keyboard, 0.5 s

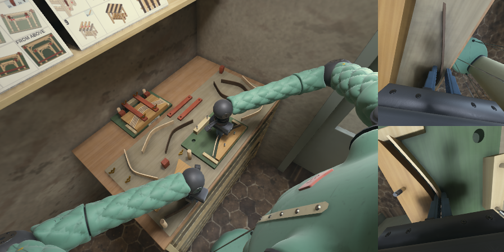R 116 864 582, 0 100 1, -76 -1 65, 4. L -23 882 266, 0 100 1, 90 0 -44, 20. Base. Camera 914, -4 80 60, 100 5 0

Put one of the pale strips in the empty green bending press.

R> a1 f1 z15 L> w1 x20
